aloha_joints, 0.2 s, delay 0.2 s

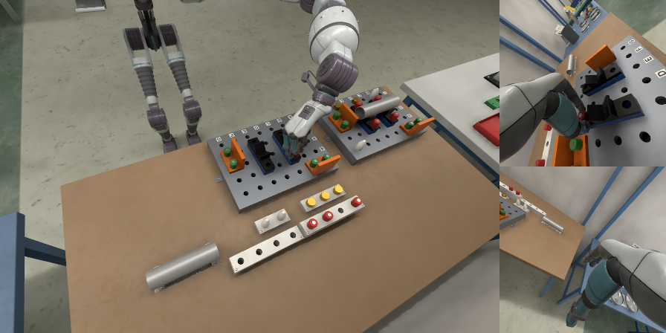R joints 96 89 -32 131 -94 86 -139, 542 -404 316, 0 0 -100, 100 0 0, 119, tips 21 -14 152, 30 130 154, 6 130 155. L joints 123 57 -93 86 111 -49 -54, 854 306 93, 26 4 -97, -34 94 -5, 12, tips 20 -34 153, 24 -77 155, 9 -56 79. Torso joints 351. Base. Camera 1169 -41 674, -45 27 -85, 38 92 9
[2.144, 1.002, -1.629, 1.508, 1.938, -0.855, -0.948, 0.10, 0.020, -0.034, 0.153, 0.024, -0.077, 0.155, 0.009, -0.056, 0.079, 1.670, 1.553, -0.550, 2.282, -1.648, 1.506, -2.419, 1.00, 0.021, -0.014, 0.152, 0.030, 0.130, 0.154, 0.006, 0.130, 0.155, 0.351, 0.000, 0.000, 0.000]

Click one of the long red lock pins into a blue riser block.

[2.144, 1.002, -1.629, 1.508, 1.937, -0.855, -0.947, 0.21, 0.021, -0.026, 0.153, 0.022, -0.089, 0.154, 0.009, -0.056, 0.085, 1.670, 1.553, -0.550, 2.282, -1.648, 1.506, -2.419, 1.00, 0.021, -0.014, 0.152, 0.030, 0.130, 0.154, 0.006, 0.130, 0.155, 0.351, 0.000, 0.000, 0.000]
